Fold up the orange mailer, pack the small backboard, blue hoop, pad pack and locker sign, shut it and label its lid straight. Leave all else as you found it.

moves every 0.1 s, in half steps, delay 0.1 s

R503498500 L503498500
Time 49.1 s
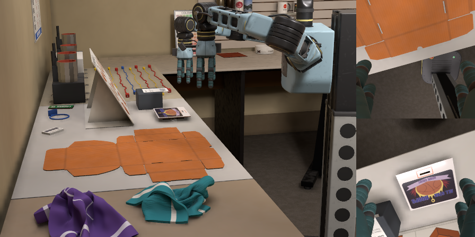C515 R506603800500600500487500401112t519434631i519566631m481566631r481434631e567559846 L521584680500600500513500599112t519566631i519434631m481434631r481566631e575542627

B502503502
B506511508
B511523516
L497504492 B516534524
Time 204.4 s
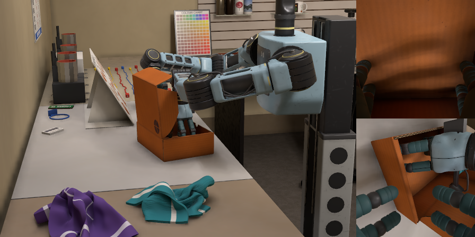C515 R482616720519569430511427432037t519473611i519526611m481527611r481474611e544591782 L500640699500600500462500593112t518566631i519434631m481434631r481567631e515581624

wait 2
R501500499
Lr500492503
Lt500496501i500505501m500505501
hold
R501496504
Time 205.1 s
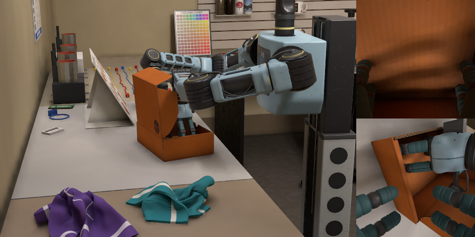C515 R483615720519569430511427432037t519473611i519526611m481527611r481474611e544591782 L500640699500600500462500593112t518566631i519434632m481434632r481567631e515581624

R499486521 L503516497i500506502
R497476542501502499500 L503512497i500506502r500491503
R496464569507508493500
R497462582517518486500 L503512497t500497502
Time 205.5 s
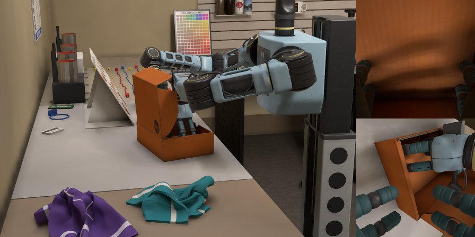C515 R482613723519569430511428432037t519473611i519526611m481527611r481474611e544589783 L500640699500600500462500593112t518566631i519434631m481434631r481567631e515581624

R501468581528530477500 L500512503
R504480569535540470500 L497510508501502501500
R507492555540548469500 L490510518503502500500
R508498545541552470500 L483510528504502501500t500499500r500493502
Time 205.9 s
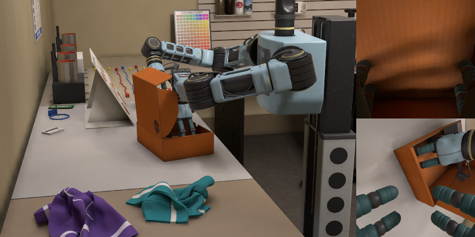C515 R482608737517576437492437423037t519473611i519526611m481527611r481474611e546584786 L500640700499600501463499593112t518564632i519434631m481434631r481565632e515581625

R507504538540554472500 L479508535504500501500r500495501
R507506535540556475500 L477508540506500503500t501503498r500497500
R508508531538558476500 L476506541506500503500m500507503r500499500
R510508527538558479500 L477506540507502504500t501504498i500508503r500501500
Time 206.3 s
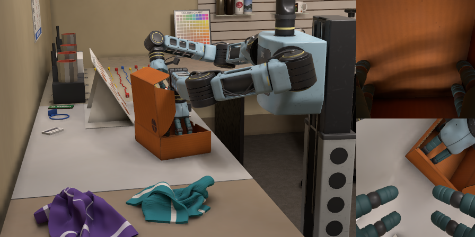C515 R483608744513585450461458418037t519473611i519526611m481527611r481474611e548580788 L498640704499600502463498593112t518562633i519433630m481433630r481561633e517581630

R510508524537560483500 L482504535510502504500t500505498
R511512523537562486500 L484498530t500502499i500506502m500506502
R510512521537562489500 L492480514t499492502i500518505m500518505r500487502
R511512520535562490500 L499450499506500503500t500480504i500534506m500533506r500470503
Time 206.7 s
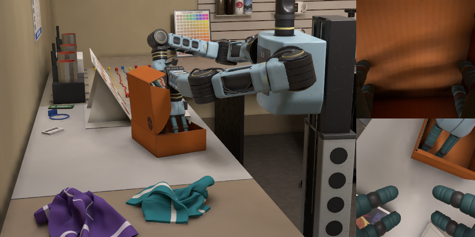C515 R484610749509594466429482432037t519473611i519526611m481527611r481474611e551577790 L494640711499600504463496593112t519563632i519432630m481432631r481562632e519580636

R511510520534564494500 L506404483500494500500t500466503i500552501m500552501r500450498
R513510518534564497500 L517368469493486499500t500464499i500555492m500555492r500447491
R513512518533566501500 L542368443490468496500t500471495i500543487m500543487r500458487
R513512518533566504500 L568388418492450494500t500516496i500473496m500472496r500529497
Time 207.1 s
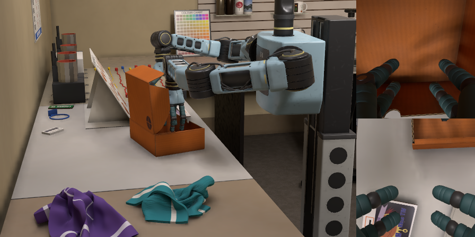C515 R486613754504599486406499466037t519473611i519526611m481527611r481474611e553575791 L494626710498600504460495591038t519533635i519479635m481478635r481520634e516574634

R513514518531566506500 L592426394494434494500m500459501r500542502e473474400
R510512516527558507500 L595456391496432496500m500461501e480476398
R507508510517538506500 L568480424496454496500e489478432
Re501496501 L535492462e497488472
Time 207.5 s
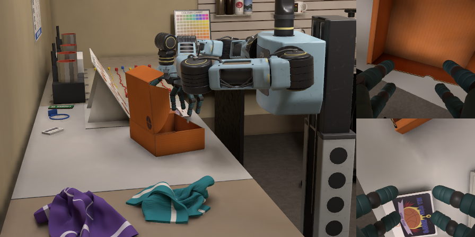C515 R488615758500600504400500505037t519473611i519526611m481527611r481474611e554574791 L507611694498600502431498573071t519546632i519459632m481459633r481541632e512568618

hold
hold
L503502497499500499500
hold
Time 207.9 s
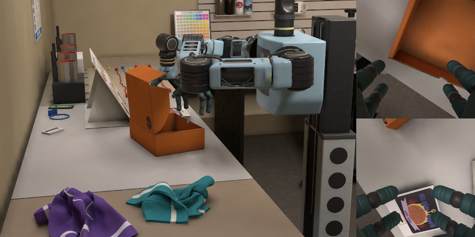C515 R488616759499600507401498512037t519473611i519526611m481527611r481474611e554574792 L511610690500600500425500566080t519549631i519452631m481452631r481548631e511566614

hold
hold
hold
R504500501506512503500 L516496470500488500500
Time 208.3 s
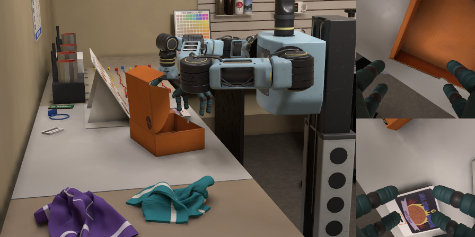C515 R488616759499600507401498512037t519473611i519526611m481527611r481474611e554574792 L511610690500600500425500566081t519549631i519452631m481452631r481548631e511566614

R507502504511524506500 L527492442500476500500
R510504507514532508500 L535488419500466500500e500484424
R508506508518536510500 L534488409500464500500e506474415
R510508513520546514500 L520488384500464500500
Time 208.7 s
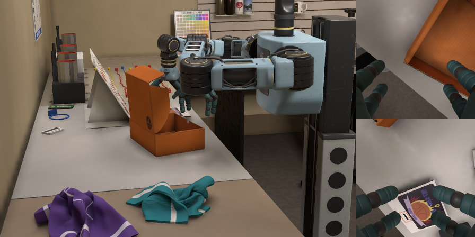C515 R489617760497599514403494525037t519473611i519526611m481527611r481474611e555573792 L515609680500600500416499555081t519549631i519452631m481452631r481548631e511566607

R511512517524554518500 L503488359499464499500
R513514518525560523500 L489488336499464499500
R513516518525562525500 L484488329499466499500
R511518520524562530500 L482488326499466499500
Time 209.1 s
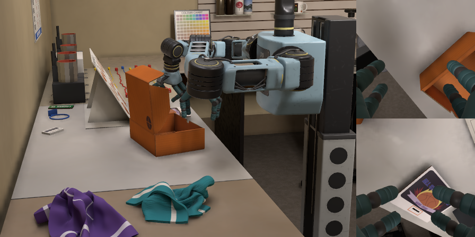C515 R490619764493596529418478553037t519473611i519526611m481527611r481474611e556574792 L515607656499600501407499535081t519549631i519452631m481452631r481548631e516564584

R511520520524560533500 L482488329497466497500
R511522520524560535500 L480490327497466497500
R511524520523558537500 L480490327496468499500
R510528518520552537500 L480490327497468500500
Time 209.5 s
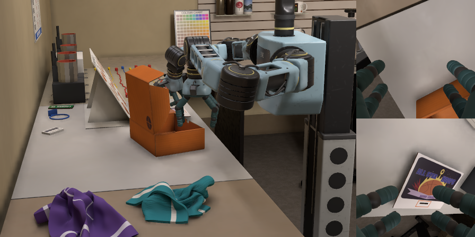C515 R491622767489589543444459572037t519473611i519526611m481527611r481474611e556575792 L512605631500600501402499518081t519549631i519452631m481452631r481548631e534565558

R510530516517544534500 L480488330497468500500
R508534511514532525500 L483490342497468500500
R507536507508520517500 L484490357497472500500
R504528504506510508500 L489492384497478500500
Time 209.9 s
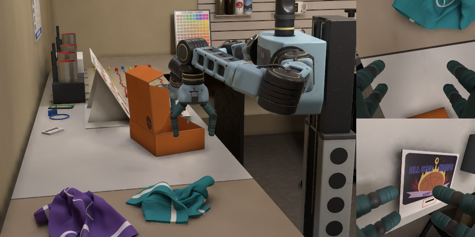C515 R493628771486581557477441578037t519473611i519526611m481527611r481474611e556578792 L508603599500600501400500497081t519549631i519452631m481452631r481548631e557564544

L490494411497484500500
L494496446497490500500
hold
hold
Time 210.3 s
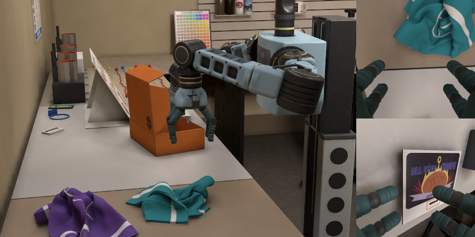C515 R493631771486580559481439577037t519473611i519526611m481527611r481474611e556580791 L506602584500600501401500488081t519549631i519452631m481452631r481548631e567564541

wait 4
R503498500
hold
hold
R496520510500506500500
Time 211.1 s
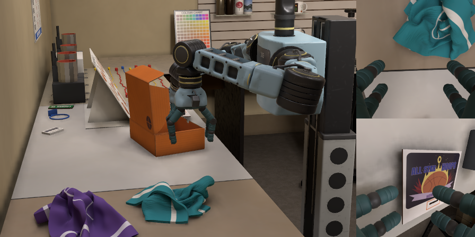C515 R493631771486580559481440577037t519473611i519526611m481527611r481474611e556579791 L506602584500600500401500488081t519549631i519452631m481452631r481548631e567564541

R489542520500512500500
R489552523499512501500
R493546521
R497530520
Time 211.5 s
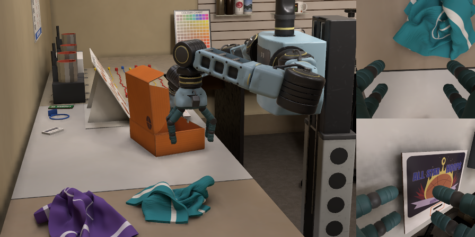C515 R492636773489580559485440578037t519473611i519526611m481527611r481474611e555582790 L506602584500600500401500488081t519549631i519452631m481452631r481548631e567564541

R500518520
R499508521
R497502523
R496500524
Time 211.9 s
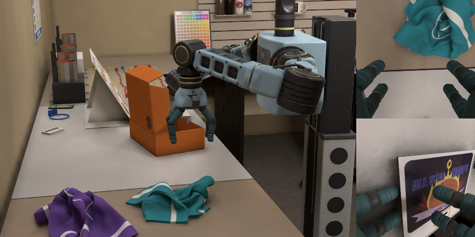C515 R491640777489580559486440579037t519473611i519526611m481527611r481474611e556582791 L506602584500600500401500488081t519549631i519452631m481452631r481548631e567564541

R497498523
R500496514t500506497i500491496m500491496r500509496
R501492507t500512493i500482490m500482490r500518490
R501488504t500509495i500486493m500486493r500515492
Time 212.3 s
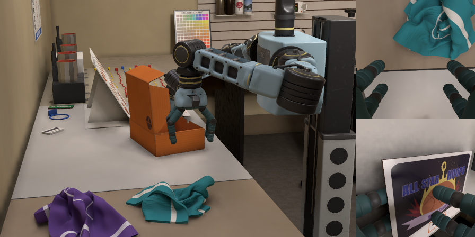C515 R490640780489580559486440579035t519474611i519525610m481526611r481473611e557580791 L506602584500600500401500488081t519549631i519452631m481452631r481548631e567564541

R500488503t500507496i500490495m500491495r500513493
R501486499t500498502i500507505m500506504r500495504
R503484497t500498502i500505505m500504505r500496505
R503484494t500499502i500506505m500505505r500494505
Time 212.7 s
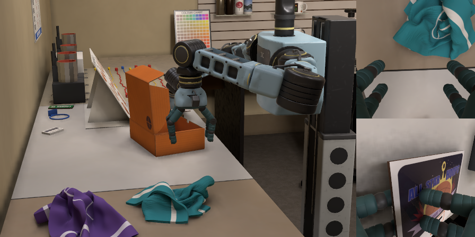C515 R490639781489580559486440579013t519483607i519512604m481513604r481487605e558580791 L506602584500600500401500488081t519549631i519452631m481452631r481548631e567564541

R503484494t500504501i500499502m500499502r500501502
R501482496t500504498i500495498m500495498r500506497
R503480497t500509493i500485490m500486490r500515489
R503480497t500514488i500479482m500479482r500522481
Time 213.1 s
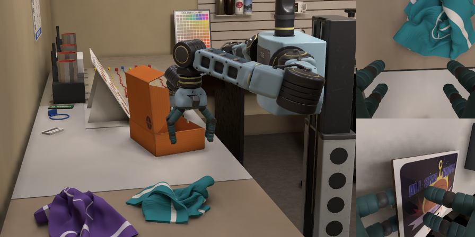C515 R490636780489580559486440579016t519484609i519516608m481516608r481484609e558579792 L506602584500600500401500488081t519549631i519452631m481452631r481548631e567564541

R501478499t500513490i500481483m500481483r500519483
R503476500t500510492i500487491m500486490r500517486
R501472501i500488494m500488494r500517485
R500466503i500489495m500489495r500517484
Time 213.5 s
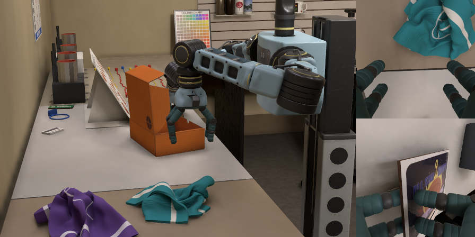C515 R490632780489580559486439578000t519490605i519506601m481506601r481490606e558578792 L506602584500600500401500488081t519549631i519452631m481452631r481548631e567564541

R500460506r500517483
R500450508i500489493m500489493r500517482
R501444510501500499500
R500434511506500500500
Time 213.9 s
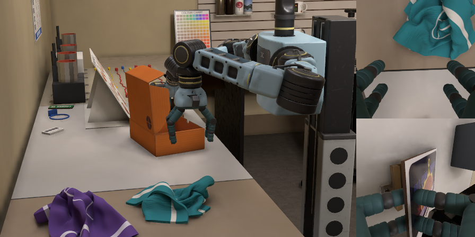C515 R490625781489580560486439578000t519490605i519505603m481506603r481492606e558576793 L506602584500600500401500488081t519549631i519452631m481452631r481548631e567564541

R499430513510500501500
R499426513517500503500t500507493m500489491
R500430511523500503500r500514484e487490499
R501450507518500504500
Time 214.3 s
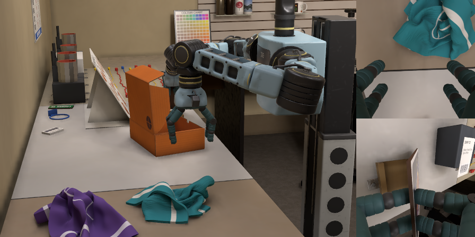C515 R490614783488576564486435575000t519491605i519504603m481506603r481493605e558573793 L506602584500600500401500488081t519549631i519452631m481452631r481548631e567564541

hold
hold
R501498501
hold
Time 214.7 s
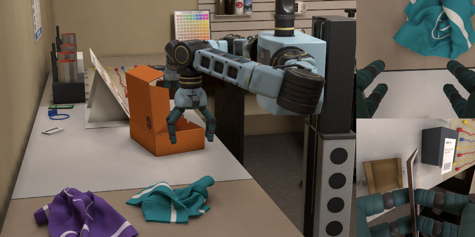C515 R490607784487571569487429570000t519491605i519504603m481506603r481493605e557572793 L506602584500600500401500488081t519549631i519452631m481452631r481548631e567564541

hold
R501482496503496494500e493484501
R503468492504492490500e489464500 Le500500500
R504456490504486484500
R507458482496474473500
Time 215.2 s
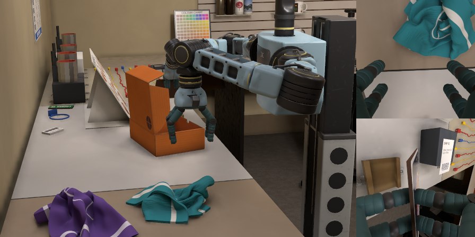C515 R489605784487570570484429569000t519491605i519504603m481506603r481493605e556570793 L506602584500600500401500488081t519549631i519452631m481452631r481548631e567564541

R510462473487460459500
R510468467479452451500
R510472465473446448500
R508478463470444451500
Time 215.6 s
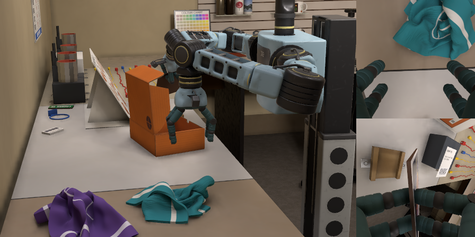C515 R490599780489576563456439566000t519491605i519504603m481506603r481493605e556565793 L506602584500600500401500488081t519549631i519452631m481452631r481548631e567564541

R508482463469442452500
R510484465467440456500
R510484465466438460500
R510484465465436465500
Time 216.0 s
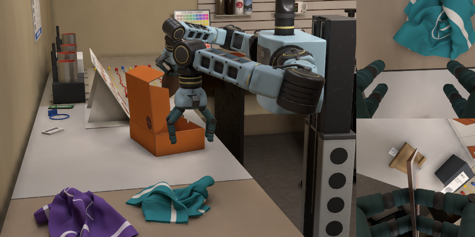C515 R492596773494589545421468553000t519491605i519504603m481506603r481493605e555563792 L506602584500600500401500488081t519549631i519452631m481452631r481548631e567564541

R508484466465434467500
R508484466465434473500t500507494i500490493r500515483
R508486466463432477500
R508486466460432480500
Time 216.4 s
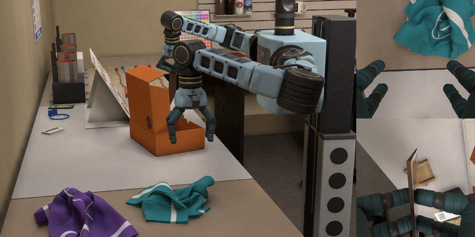C515 R493593766500597524402494521000t519491605i519504603m481506603r481493605e555562792 L506602584500600500401500488081t519549631i519452631m481452631r481548631e567564541

R510486465460432483500
R510486465459432487500
R510486465460430492500
R510488465459430496500
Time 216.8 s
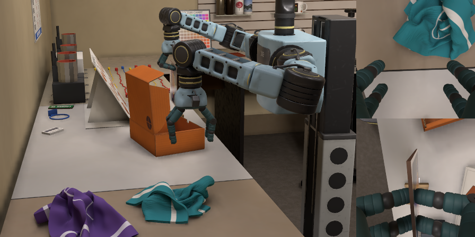C515 R495591760505600501402505479000t519491605i519504603m481506603r481493605e556562793 L506602584500600500401500488081t519549631i519452631m481452631r481548631e567564541

R508488463456432499500
R510490462455432503500
R510490459455434506500
R511492455455434511500
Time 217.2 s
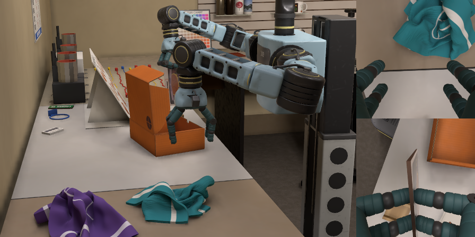C515 R496589753510597479419496441000t519491605i519504603m481506603r481493605e556562793 L506602584500600500401500488081t519549631i519452631m481452631r481548631e567564541

R510494448453436516500
R511500438452438520500
R513504428451440521500
R514510418451442524500
